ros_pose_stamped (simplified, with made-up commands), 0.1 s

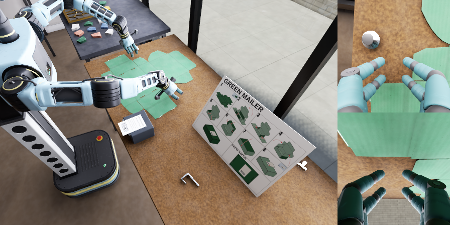R 678 -135 814, 55 16 -82, -28 96 0, 30, tips 19 -23 131, 19 23 131, -19 23 131, -19 -23 131. L 543 321 812, 21 6 -98, 28 -96 0, 30, tips 19 23 131, 19 -23 131, -19 -23 131, -19 23 131. Base. Camera 366 -839 1629, 21 57 -79, 93 -36 -1
right_pose: {position: {x: 0.6780, y: -0.1345, z: 0.8144}, orientation: {x: -0.136, y: 0.944, z: 0.044, w: 0.297}}
right_gripper: {position: 0.0299}
right_thumb: {thumb_x: 0.0186, thumb_y: -0.0233, thumb_z: 0.1312}
right_index: {index_x: 0.0186, index_y: 0.0228, index_z: 0.1312}
right_middle: {middle_x: -0.0186, middle_y: 0.0228, middle_z: 0.1312}
right_ring: {ring_x: -0.0186, ring_y: -0.0228, ring_z: 0.1312}
left_pose: {position: {x: 0.5434, y: 0.3214, z: 0.8121}, orientation: {x: -0.984, y: -0.142, z: -0.109, w: 0.016}}
left_gripper: {position: 0.0300}
left_thumb: {thumb_x: 0.0186, thumb_y: 0.0232, thumb_z: 0.1311}
left_index: {index_x: 0.0186, index_y: -0.0230, index_z: 0.1310}
left_middle: {middle_x: -0.0186, middle_y: -0.0229, middle_z: 0.1311}
left_ring: {ring_x: -0.0186, ring_y: 0.0233, ring_z: 0.1310}
base: {forward: 0.0000, left: 0.0000, turn_left: 0.000}

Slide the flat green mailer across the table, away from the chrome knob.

right_pose: {position: {x: 0.6718, y: -0.1320, z: 0.8006}, orientation: {x: -0.136, y: 0.944, z: 0.044, w: 0.298}}
right_gripper: {position: 0.0304}
right_thumb: {thumb_x: 0.0186, thumb_y: -0.0235, thumb_z: 0.1313}
right_index: {index_x: 0.0186, index_y: 0.0231, index_z: 0.1315}
right_middle: {middle_x: -0.0186, middle_y: 0.0231, middle_z: 0.1315}
right_ring: {ring_x: -0.0186, ring_y: -0.0231, ring_z: 0.1315}
left_pose: {position: {x: 0.5390, y: 0.3210, z: 0.7981}, orientation: {x: -0.983, y: -0.142, z: -0.113, w: 0.019}}
left_gripper: {position: 0.0299}
left_thumb: {thumb_x: 0.0187, thumb_y: 0.0236, thumb_z: 0.1311}
left_index: {index_x: 0.0186, index_y: -0.0229, index_z: 0.1310}
left_middle: {middle_x: -0.0186, middle_y: -0.0228, middle_z: 0.1311}
left_ring: {ring_x: -0.0186, ring_y: 0.0234, ring_z: 0.1308}
base: {forward: -0.0001, left: -0.0001, turn_left: 0.000}
